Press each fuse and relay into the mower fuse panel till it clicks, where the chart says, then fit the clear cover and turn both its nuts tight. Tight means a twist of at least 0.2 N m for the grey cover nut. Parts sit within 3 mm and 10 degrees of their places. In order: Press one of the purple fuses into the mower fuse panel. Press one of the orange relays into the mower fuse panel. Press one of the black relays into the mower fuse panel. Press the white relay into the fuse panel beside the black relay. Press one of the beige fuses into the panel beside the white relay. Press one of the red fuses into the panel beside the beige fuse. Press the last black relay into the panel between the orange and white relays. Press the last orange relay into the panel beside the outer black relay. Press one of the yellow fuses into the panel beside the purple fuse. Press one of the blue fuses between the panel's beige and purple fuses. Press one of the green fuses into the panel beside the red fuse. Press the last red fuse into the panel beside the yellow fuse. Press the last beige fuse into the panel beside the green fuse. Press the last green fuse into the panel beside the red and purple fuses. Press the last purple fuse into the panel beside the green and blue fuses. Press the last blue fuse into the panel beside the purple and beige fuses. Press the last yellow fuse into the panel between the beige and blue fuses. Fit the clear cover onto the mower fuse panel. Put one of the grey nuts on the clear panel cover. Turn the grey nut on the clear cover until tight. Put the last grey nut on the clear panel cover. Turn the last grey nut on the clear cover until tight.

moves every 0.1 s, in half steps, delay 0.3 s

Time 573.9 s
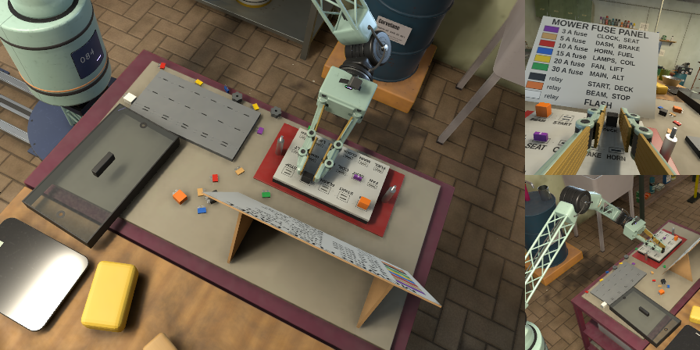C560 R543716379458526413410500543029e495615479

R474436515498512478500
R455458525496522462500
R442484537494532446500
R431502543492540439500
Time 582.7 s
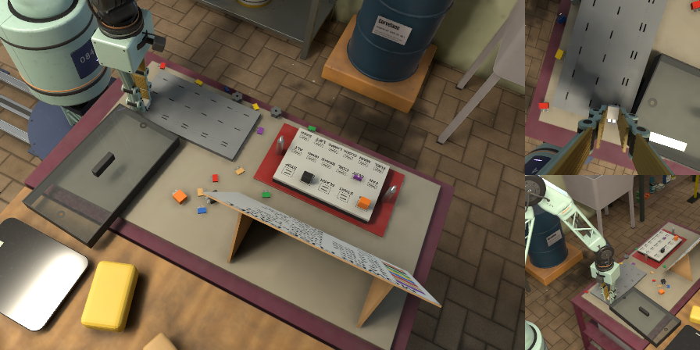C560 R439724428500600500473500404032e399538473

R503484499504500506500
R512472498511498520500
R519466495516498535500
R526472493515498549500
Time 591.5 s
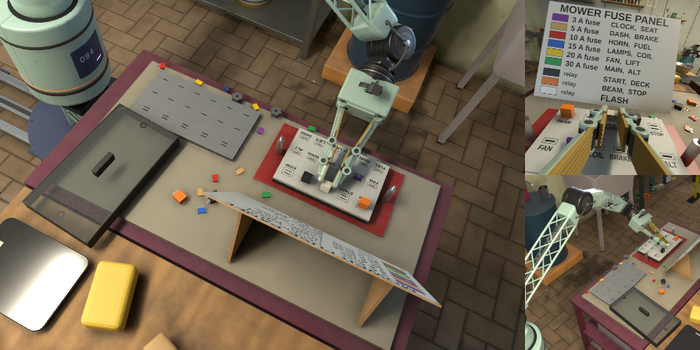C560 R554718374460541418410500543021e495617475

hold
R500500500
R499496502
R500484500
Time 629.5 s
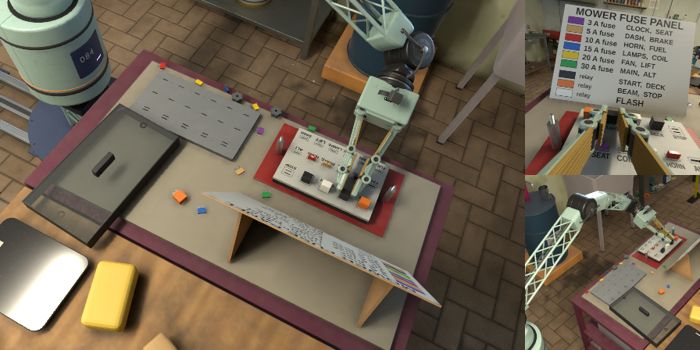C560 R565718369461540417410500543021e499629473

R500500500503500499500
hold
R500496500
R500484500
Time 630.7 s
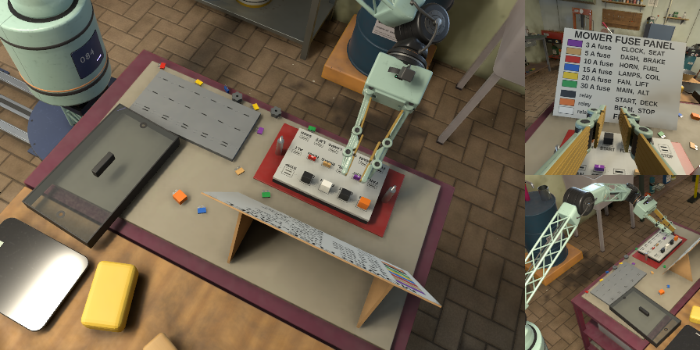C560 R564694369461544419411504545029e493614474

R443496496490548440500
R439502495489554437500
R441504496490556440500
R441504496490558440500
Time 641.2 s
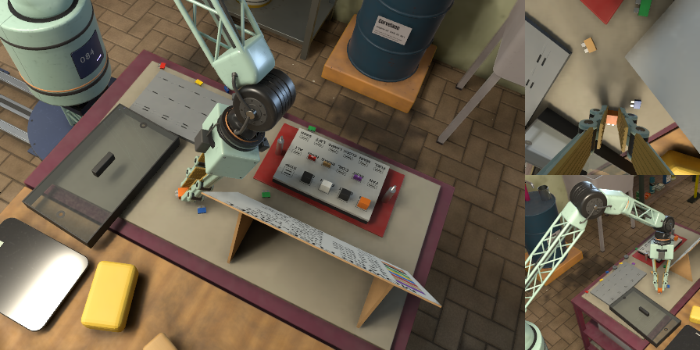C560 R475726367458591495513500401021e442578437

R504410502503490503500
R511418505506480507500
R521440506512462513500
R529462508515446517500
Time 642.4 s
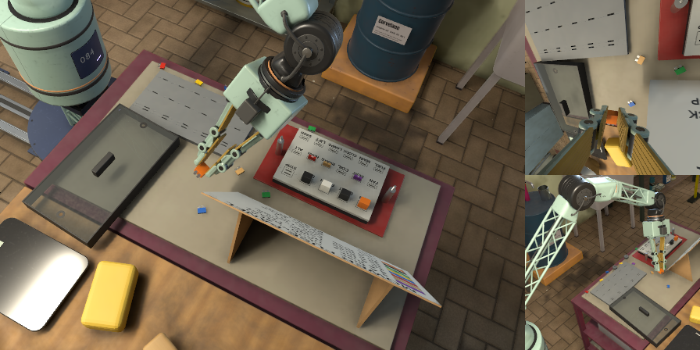C560 R488700371448583478578535448021e450574452

R542494513527430535500
R540494512526432537500
R542494515525432538500
R542494515527432539500
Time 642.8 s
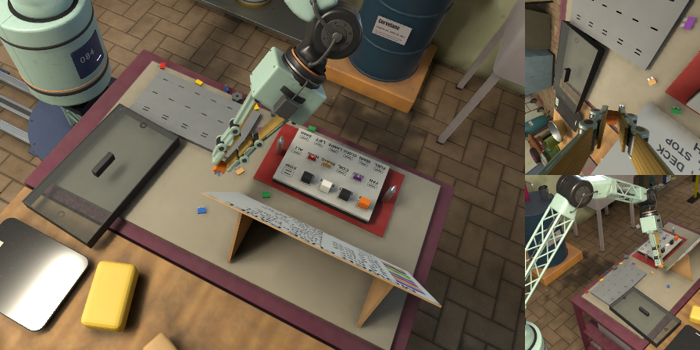C560 R497699374445576466581558500021e457577458

R542494513527432541500
R540494512526434543500
R542494515525436545500
R543494515524438548500
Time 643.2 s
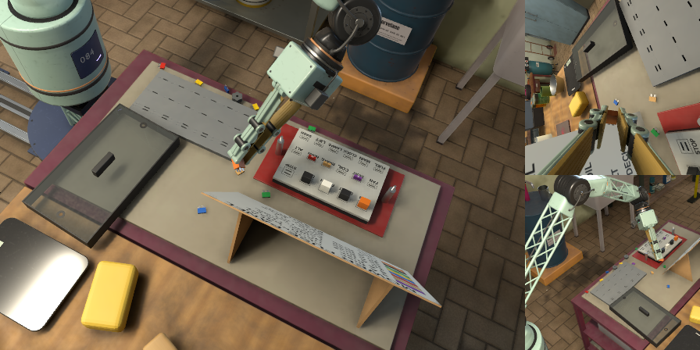C560 R506698376444569454551572547021e464580464

R544494514525438551500
R544494514525440551500
R542496513522442552500
R542496513521442554500
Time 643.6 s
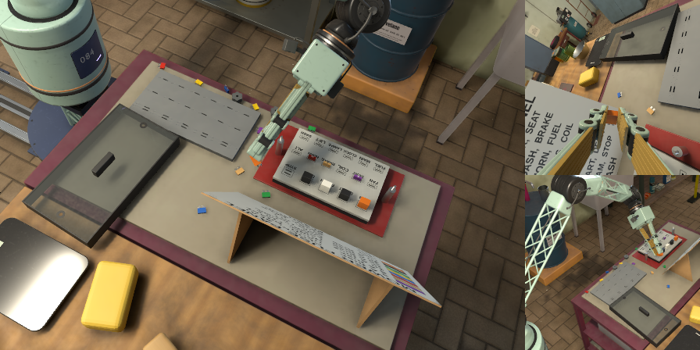C560 R514696379447561442499569573021e469582471

R544494514520442558500
R542494515520444558500
R542500515516450556500
R536512512514456551500
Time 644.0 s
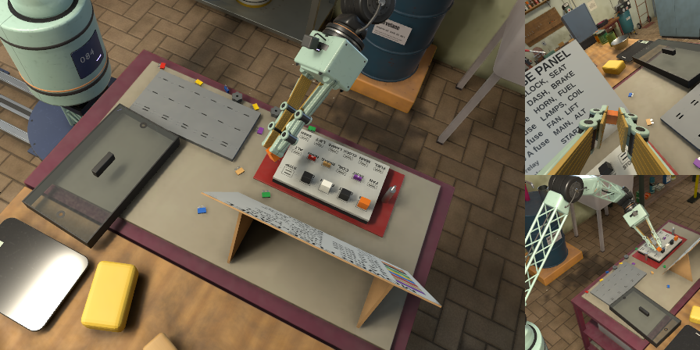C560 R522696381451554431452549573021e473584475

R529536509509466541500
R517556505506476528500
R510574502503486514500
R504576502
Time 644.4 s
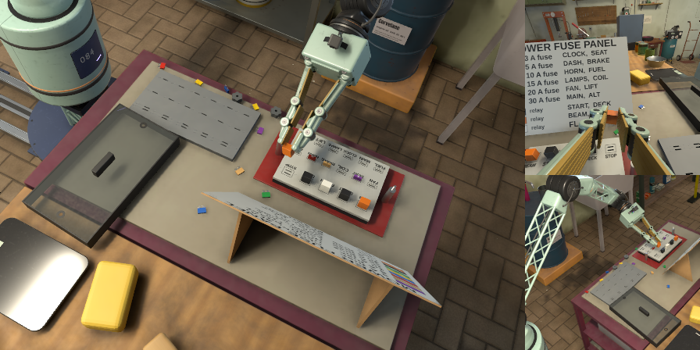C560 R531696384458544421414509550021e478588481

R502560501
R500536500503500499500
R499514502
hold
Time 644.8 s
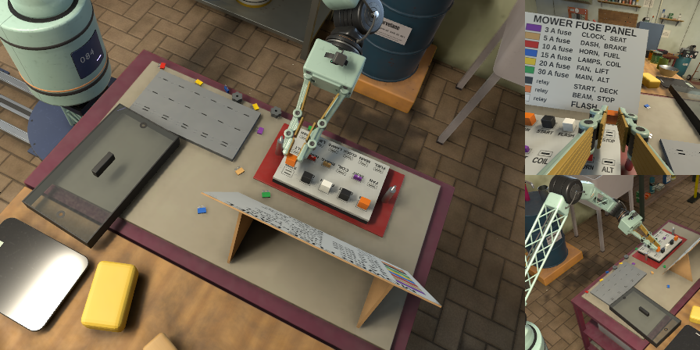C560 R533709385461541418410500543021e483595481

hold
hold
R499502497
R499506497
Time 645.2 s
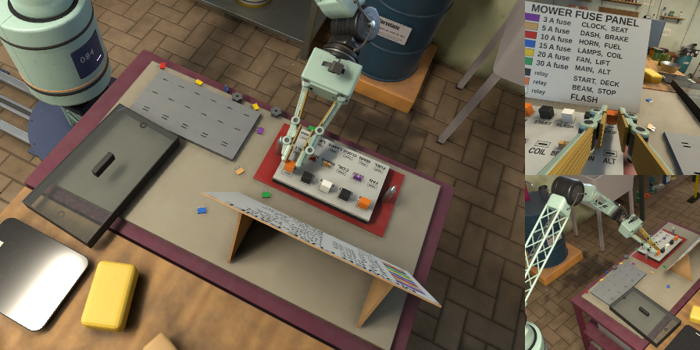C560 R533714385461542418410500543021e484597480

R499508497
R500508500
R500508500
R500510500
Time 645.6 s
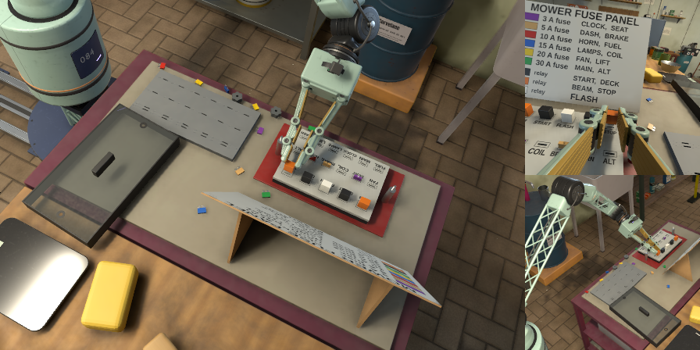C560 R533715384461543418410500543021e485597480

R500518500
R500524500
R500526500
R498526499
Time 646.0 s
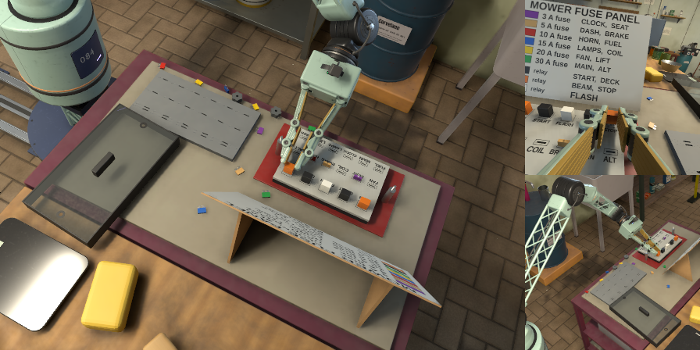C560 R533716384461542418410500543021e486599479

hold
hold
R498512499
R499502497505500498510
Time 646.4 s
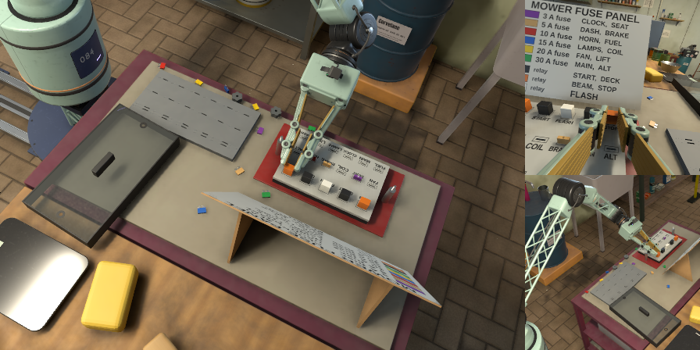C560 R533718385461540417410500543021e487600480

R499500497504500500507
R501498498
R503488499
R500474500501500498500
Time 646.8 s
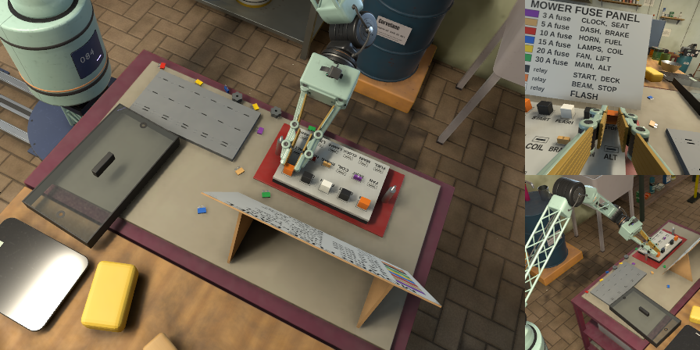C560 R533718384461542418410500543030e486600479

R499454502502502496500
R495440507500504494500
R486442518503512482500
R473458530504522469497
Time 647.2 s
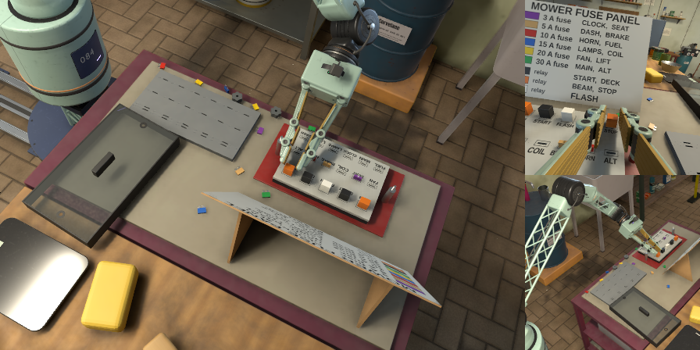C560 R533713384461543418410500543028e484596480

R460480544505536455500
R451502556505546444500
R445514562507554440500
R444514564507560440500
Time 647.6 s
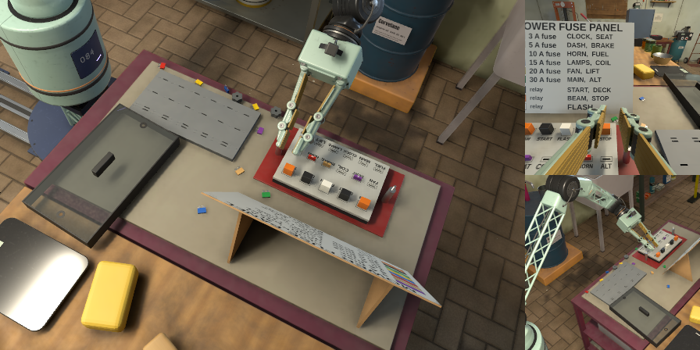C560 R528704390460552425419518555027e476585482

R444514564506564442500
R447516563505568444500
R447516561506570448500
R447516561507572451500
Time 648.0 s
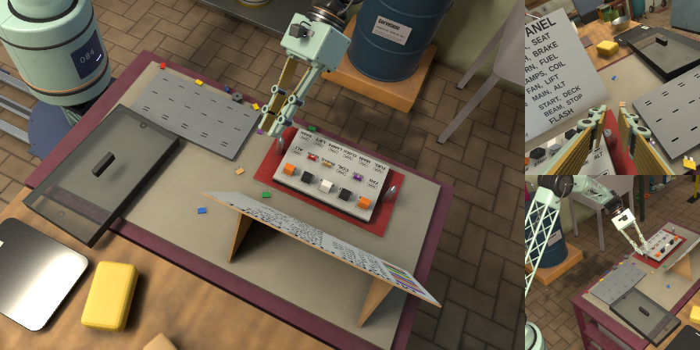C560 R517707403460570441459544580025e465573483

R447514561505574455500
R448514559505574457500
R450514560504576458500
R449514557505578461500
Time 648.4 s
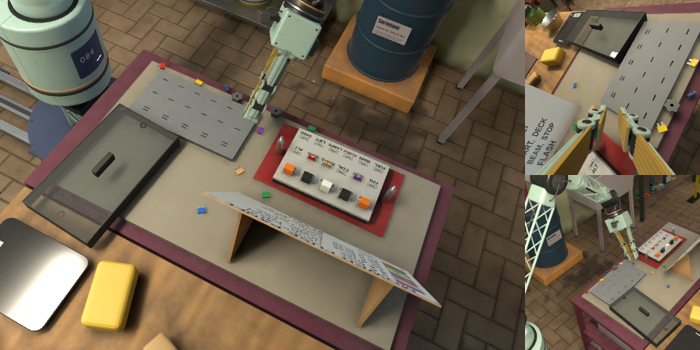C560 R507710416464584459517549586025e453563483

R451514558506580464500
R451514556505580467500
R451512558506580470500
R451514556505580472500
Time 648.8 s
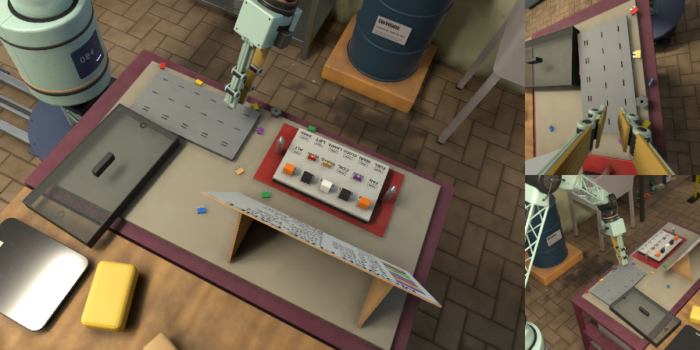C560 R497713428473593476570536561025e441554483

R452514554507580473500
R452514554506582474500
R452512554507582477500
R455512553506578479500
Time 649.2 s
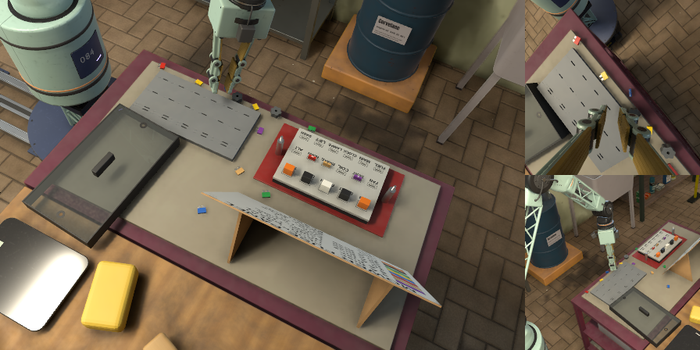C560 R487715439484598489598517513025e428547485

R459514544507568483500
R467514538507556488500
R479516524505538493500
R488512513503520497500
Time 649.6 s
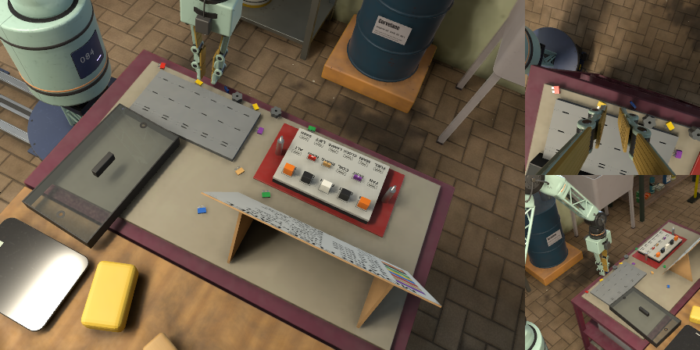C560 R478718450497600497592502460025e418541488

R494508504503508499500
hold
R500500500502500501500
hold
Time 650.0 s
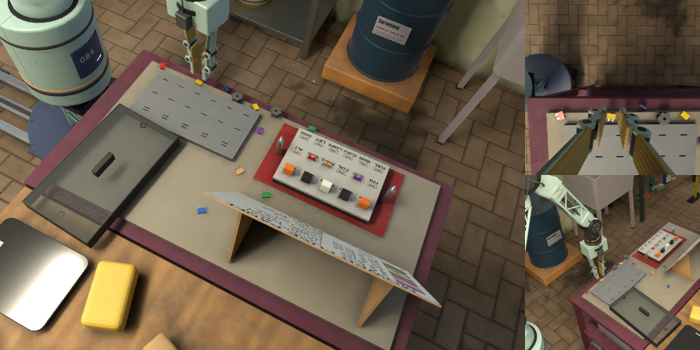C560 R475721453500600499582499443025e415540488

hold
R500506500
R502514501
R502524501
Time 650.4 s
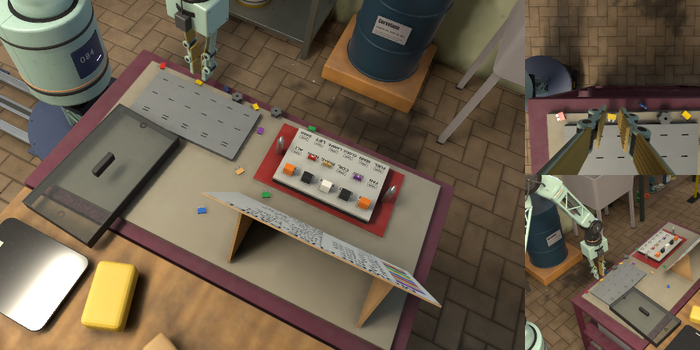C560 R475721453500600500582500443025e416540487

R502528501
R500524500
R500518500
hold
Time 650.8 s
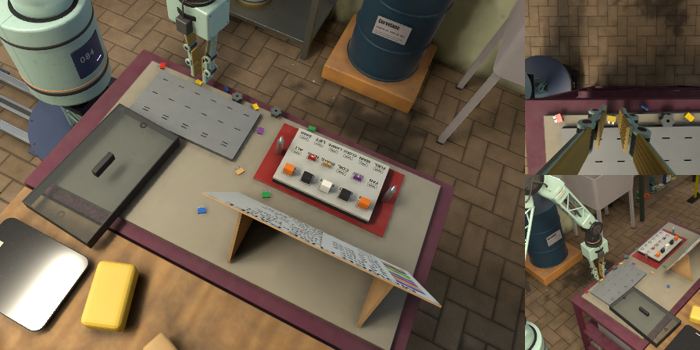C560 R475725453500600500582500443025e419542486

hold
hold
R500502500500500500475
hold
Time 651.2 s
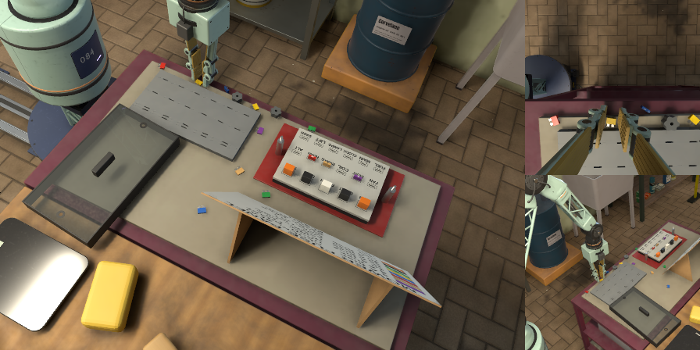C560 R475727453500600500582500443025e421543485

hold
hold
hold
hold
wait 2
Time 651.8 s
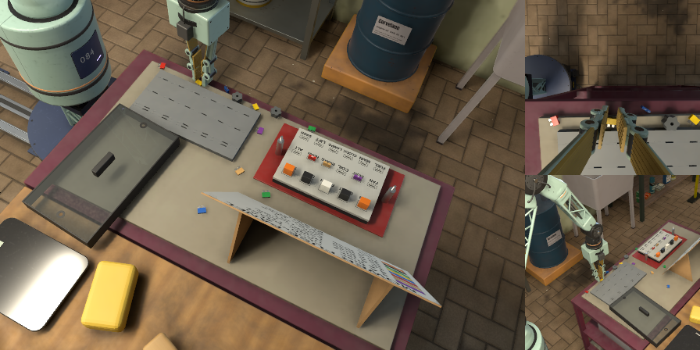C560 R475727453500600500582500443018e421543485

R499488502
R500474500
R501452498500498500500
R507440494501492503500
R518440488500478506500
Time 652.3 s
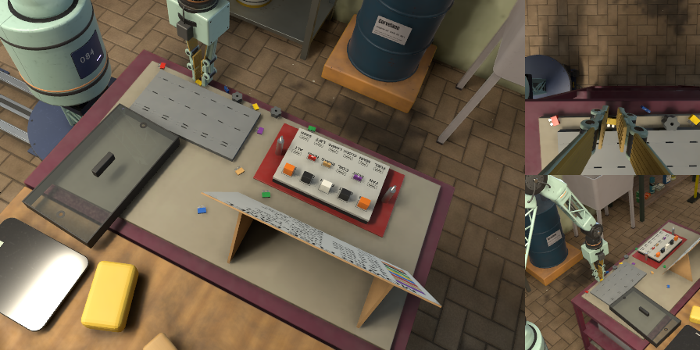C560 R475726454500600500582500443017e419542486

R535452478496462509500
R554474463494444515500
R566488454492432519500
R577502449493424523500
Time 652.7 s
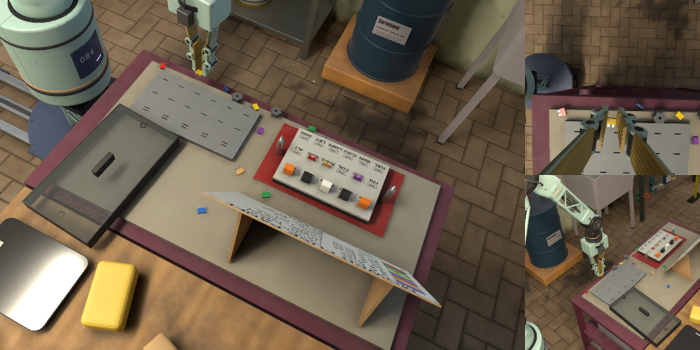C560 R478714452498600499588501452017e414539489

R577502447490420524500
R578504445490420524500
R578502445489420526500
R583504443491420529500
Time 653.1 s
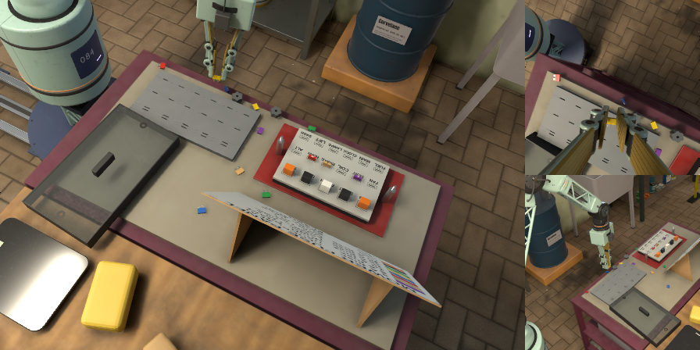C560 R491711442486599493599514499017e429547486

R583504445489422532500
R583504443490424535500
R584502441489424537500
R585502439488426540500
